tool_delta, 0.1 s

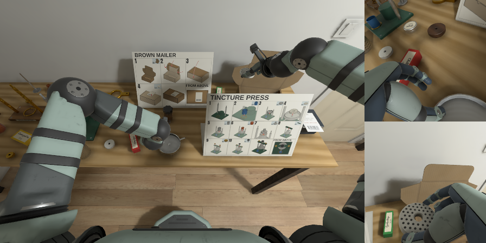R 269 385 526, -43 80 42, 71 1 71, 36, tips 13 5 104, 13 71 105, 5 38 53, -8 36 47. L -128 629 352, 32 88 35, 93 -23 -28, 39, tips 13 -14 104, 20 -66 106, 5 -65 105, -8 -34 56. Base. Head 0 54. Camera 690, 0 81 58, 100 0 0

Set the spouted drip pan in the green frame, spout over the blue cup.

R500500500500500500484t501512499i501489499m500500500r500500500 L500499499500500500501t500500500i500500500m500500500r500500500 E500499
